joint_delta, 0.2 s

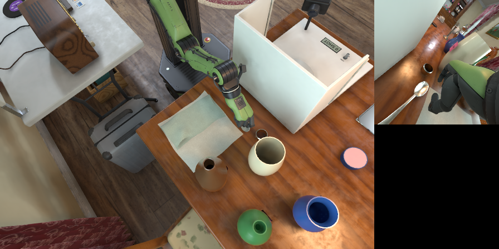R joints 50 8 73 -84 -4, 708 -250 67, 2 -13 -99, 100 -6 3, 21, tips 17 22 106, 17 72 108, 6 43 75, -10 40 67. Torso joints 553. Camera 950 -541 983, -37 12 -92, 61 78 -14

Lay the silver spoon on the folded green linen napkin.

R487494525496406500t499499500i500500500m500500500r500500500
